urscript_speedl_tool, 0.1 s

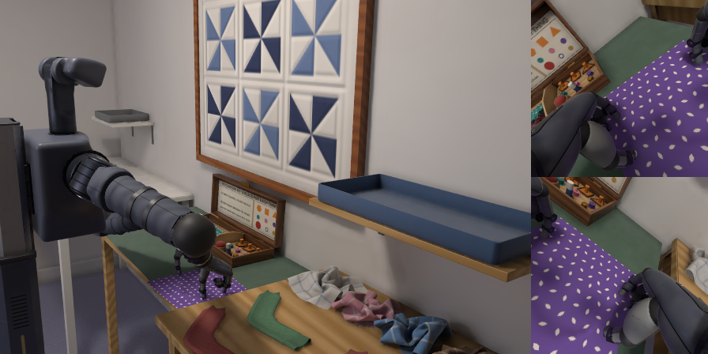R -144 685 1404, -8 99 7, 79 2 61, 36, tips 15 11 124, 15 82 126, 6 43 74, -10 40 66, -22 40 60. L -241 685 1564, 3 99 -10, -89 -2 -46, 36, tips 15 -11 124, 15 -82 125, 7 -44 74, -10 -41 66, -21 -39 60. Base. Camera 705, 0 23 97, 100 -1 0

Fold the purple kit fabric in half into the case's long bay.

speedl(in_tool([-0.006, -0.013, -0.001, 0.00, 0.00, 0.00]), a=5) # right
rq_move(159) # right
set_thumb([0.000, 0.000, 0.000]) # right
set_index([0.000, 0.000, 0.000]) # right
set_middle([0.000, 0.000, 0.000]) # right
set_ring([0.000, 0.000, 0.000]) # right
set_little([0.000, 0.000, 0.000]) # right
speedl(in_tool([0.009, 0.021, 0.001, 0.00, 0.00, 0.00]), a=5) # left
rq_move(159) # left
set_thumb([0.000, 0.000, 0.000]) # left
set_index([0.000, 0.000, 0.000]) # left
set_middle([0.000, 0.000, 0.000]) # left
set_ring([0.000, 0.000, 0.000]) # left
set_little([0.000, 0.000, 0.000]) # left
set_base([0.000, 0.000, 0.00])
